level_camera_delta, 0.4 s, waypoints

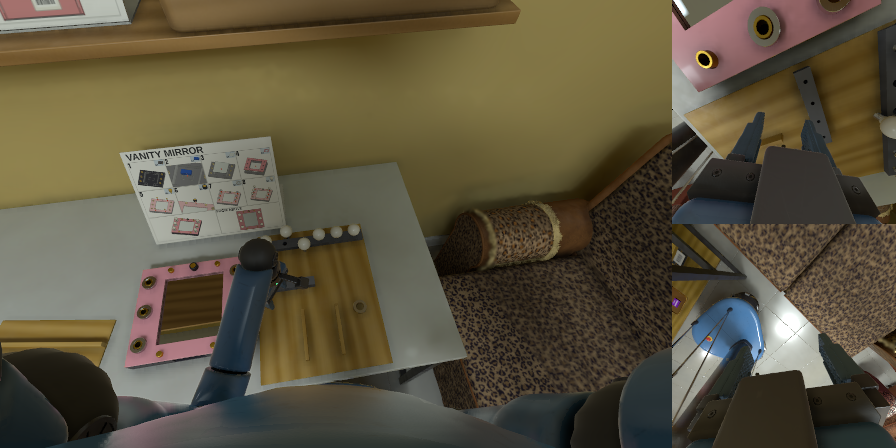R 510 767 -92, 0 100 0, 90 0 -44, 94. L -162 796 291, -1 100 0, 42 0 91, 54. Base. Camera 884, 0 84 54, 100 0 0

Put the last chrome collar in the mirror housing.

L649513495500528499500 B500500500
